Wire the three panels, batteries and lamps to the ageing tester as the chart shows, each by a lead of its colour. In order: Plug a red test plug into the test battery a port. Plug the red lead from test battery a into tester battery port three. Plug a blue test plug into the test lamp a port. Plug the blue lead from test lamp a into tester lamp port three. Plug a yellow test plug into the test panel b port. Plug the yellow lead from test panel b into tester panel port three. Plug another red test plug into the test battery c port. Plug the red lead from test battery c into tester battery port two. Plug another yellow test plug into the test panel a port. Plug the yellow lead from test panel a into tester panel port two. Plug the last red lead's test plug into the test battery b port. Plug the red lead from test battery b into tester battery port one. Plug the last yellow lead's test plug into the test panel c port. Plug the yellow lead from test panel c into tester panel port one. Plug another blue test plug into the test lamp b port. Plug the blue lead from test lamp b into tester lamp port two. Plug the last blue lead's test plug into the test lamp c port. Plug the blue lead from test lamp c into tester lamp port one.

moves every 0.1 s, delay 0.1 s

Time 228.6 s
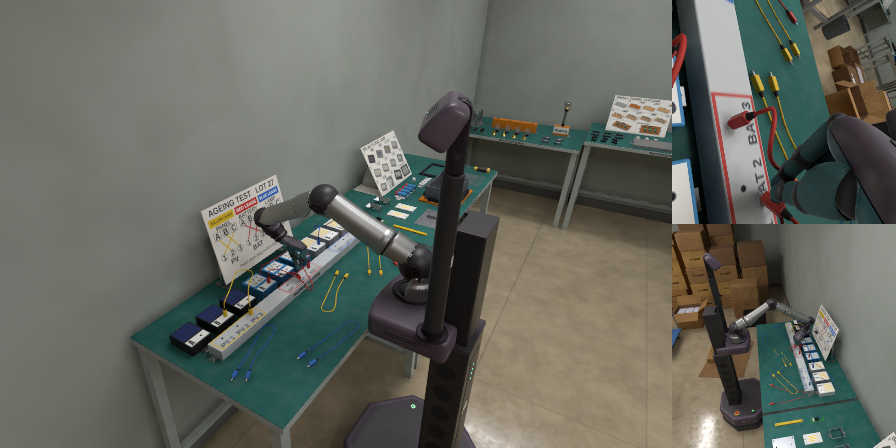C528 R460735608506595470598500519000t513545625i516554626m506545565r490541557l479541552e489642565

Rl500501499
Rr499501499
Rm500500499r499501499
Rr499501499
Rr500501499
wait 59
R502497499500505499500t503517493i503483493r500500501
R503496498499511498500t502506498i501493497m500500502r500499503l500499501
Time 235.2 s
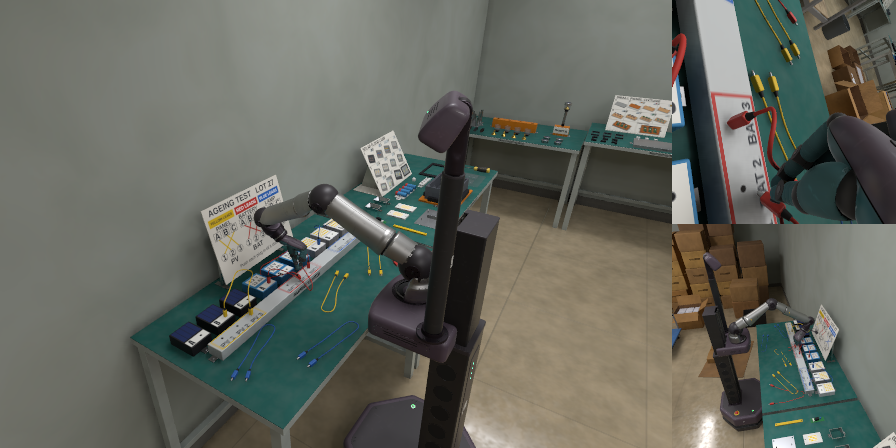C528 R460735608506595470598500519000t513545625i517554626m506545563r490543556l478542551e489642565

R503495498499515497500t502490500i499507499m500499507r500498508l501498505
R503495498498517497500t501482500i497516500r500499506l501498508
R503496497498517497500t501487500i498513500r500499503
R503497496498517497500t500488499i499508500m500500502r500500502
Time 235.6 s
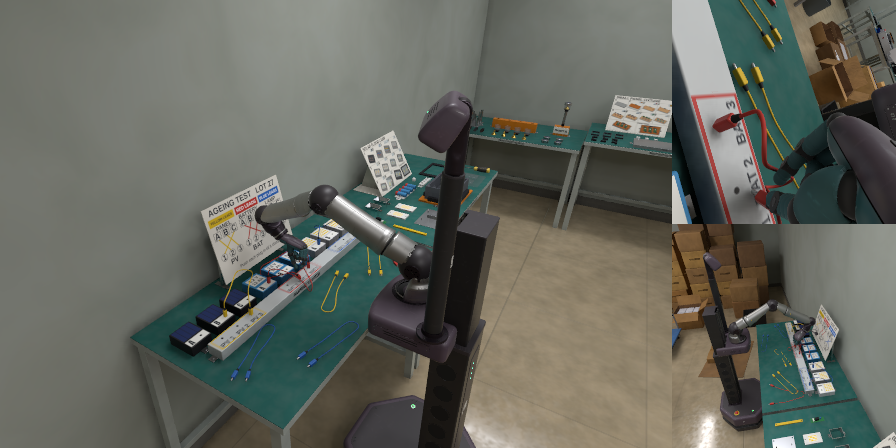C528 R461733607504595468600496503005t515534625i516563626m506544570r490541563l479539557e489644567

R503499496498517496500m500500502r500500502
R502500497498517496500m500500502r500500502
R502502497498517496500m500500502r500500502
R502502497499516497500m500500502
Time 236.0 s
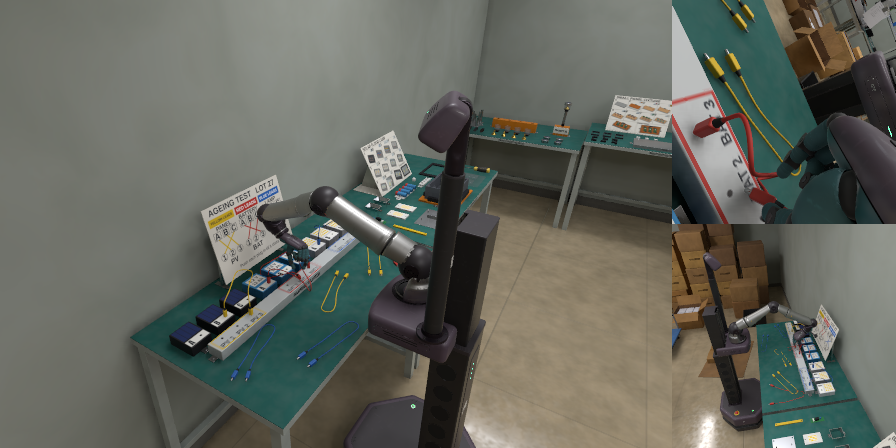C528 R461733606502594466598492484014t515526624i515567625m506544572r490541565l479540559e489647570

R502502498499512498500
R502501498
Rm500499501
hold
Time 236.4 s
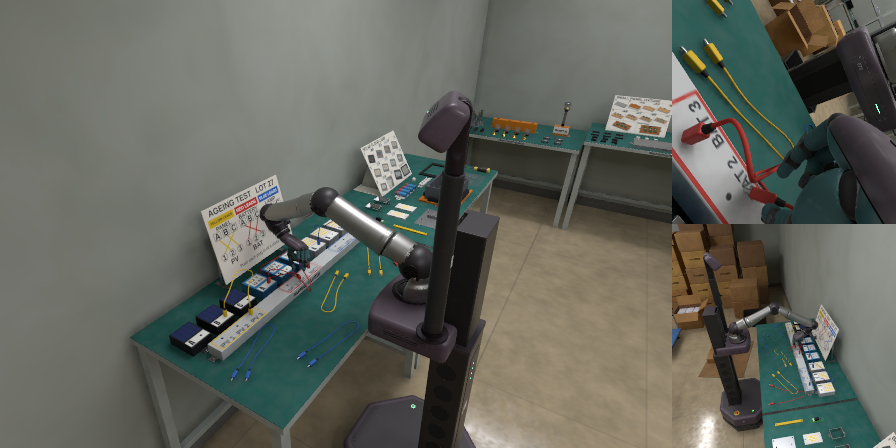C528 R461734606500594465595489471015t515526624i515567625m506544573r490541566l479540559e490648573

Rm500500501
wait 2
R501503497501500499500
R500506495502500499500
R499509492502500498500
R499510492502500498500
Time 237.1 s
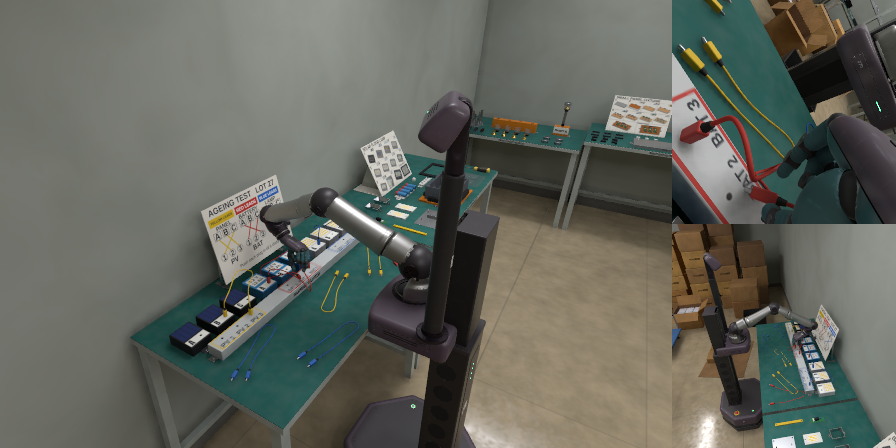C528 R461735605501594466595489471014t515526624i515567625m507544575r490541566l479540559e490649573

R499509492t500504499i500495499m500500499
R500508494t500502500i500498500m499500500
R500507496t500504499i500495499m500500499
R501505497t500500501i500501501m500500501
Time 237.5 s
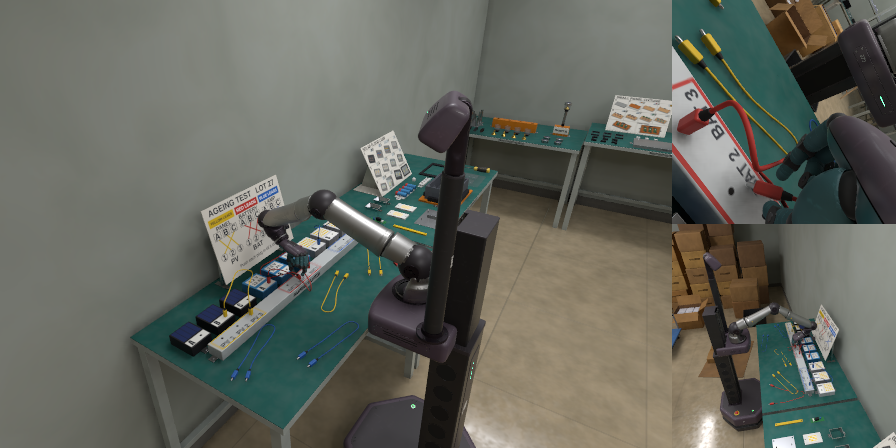C528 R461738602502594467595488471011t515528624i515565625m506544574r490541566l479540559e488650571

R501503498t500503500i500496499m500500499
Rt500497501i500502501m500500501
Rt500499500i500502500
hold
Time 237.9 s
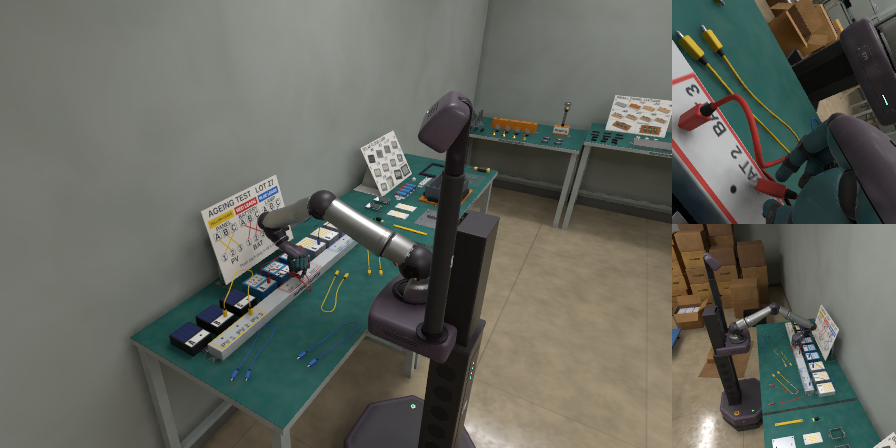C528 R461739602502594467595488471010t515529624i515564625m506544574r490541566l479540559e488650571

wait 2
Rt500504500i500496500
hold
Rt500504500i500496500
Rt500503500i500495500
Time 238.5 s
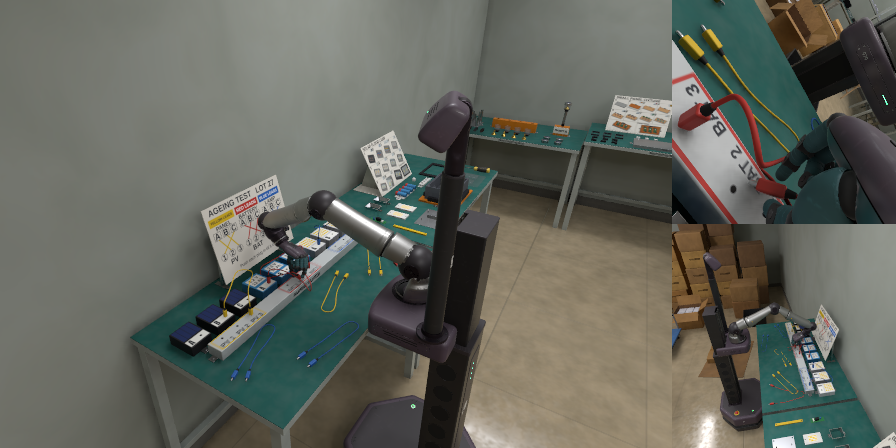C528 R461739602502594467595488471008t515531624i516563625m506544575r490541566l479540559e488650571

Rt500503500i500495500
Rt500503500i501495500
Rt500499500i500499500
Rt500505499i501494498m500500499
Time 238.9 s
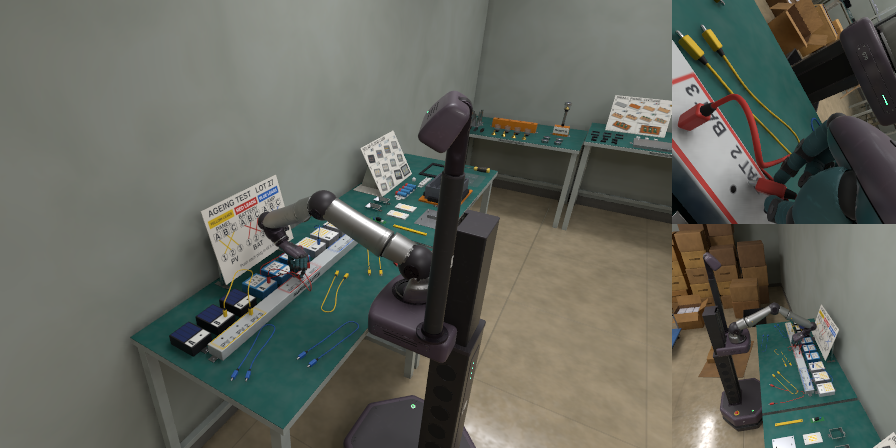C528 R461739602502594467595488471003t515533624i516559626m506544575r490541566l479540559e488650571

Rt501511496i502488495m500500497r500500497l500500498
Rt502516495i503485494
R501498500m500500497r500500497l501500497
R501495500m500500497r500500497
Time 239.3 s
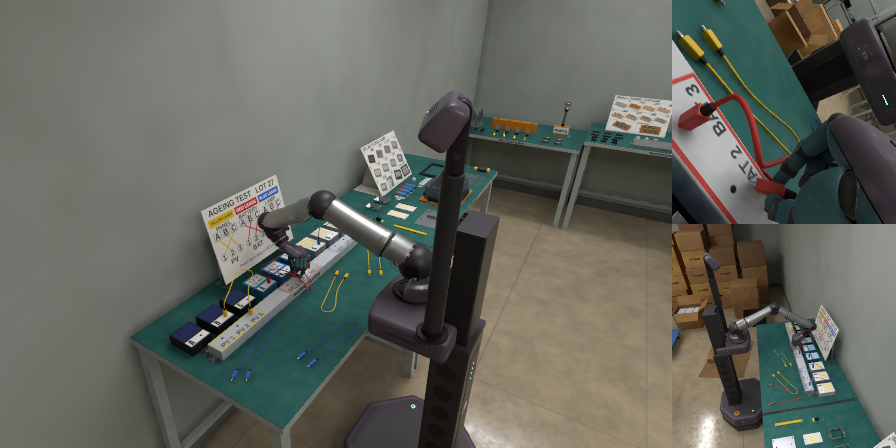C528 R461739602502594467595488471001t515535624i516557625m506544572r490541563l479540558e488650571

R501493502499500502500i502486494m500500497l501501498
R501492506497500505500t501514495m500500497r500500497l500500498
R501493510495500508500m500500497l500500498
R501494512493500510500m500500497r500501497l500500498
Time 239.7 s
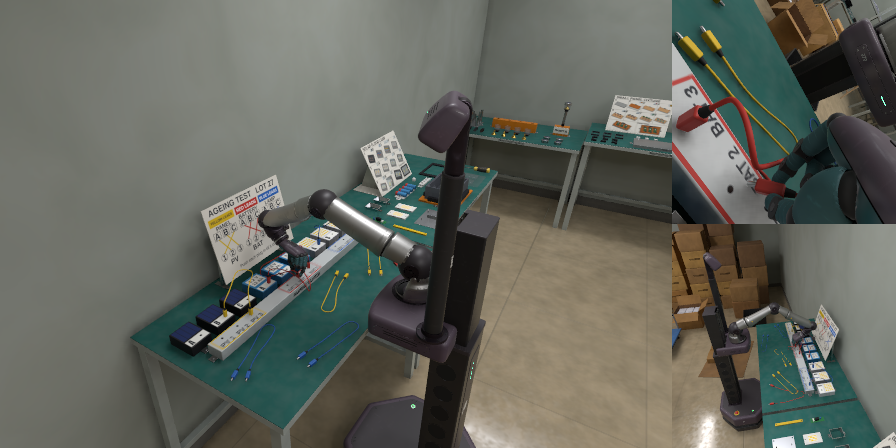C528 R461738602501594466595489471000t516535624i517557625m506544569r490541561l479540555e489649571

R500494513493500510500
R500494513493501511500t501513496i501485495m500500497r500501498l500501498
R500495511494501509500
Rm500500497r499501498
